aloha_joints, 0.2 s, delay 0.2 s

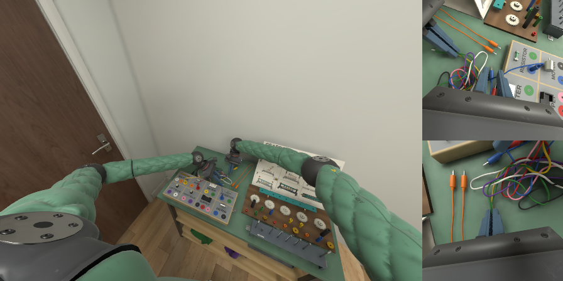R joints 71 1 -105 52 -75 81 -128, 793 140 20, -43 2 -90, 6 100 0, 3. L joints 36 52 -63 102 94 -48 121, 680 186 59, 5 -71 -70, -100 -7 -1, 19. Torso joints 897. Camera 146 38 827, 72 28 -63, 36 -93 0
[0.632, 0.916, -1.099, 1.780, 1.641, -0.838, 2.108, 0.17, 1.235, 0.024, -1.829, 0.907, -1.312, 1.415, -2.235, 0.03, 0.897]

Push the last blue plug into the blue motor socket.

[0.637, 0.850, -1.122, 1.696, 1.700, -0.895, 1.950, 0.17, 1.236, 0.024, -1.829, 0.909, -1.312, 1.415, -2.232, 0.00, 0.897]
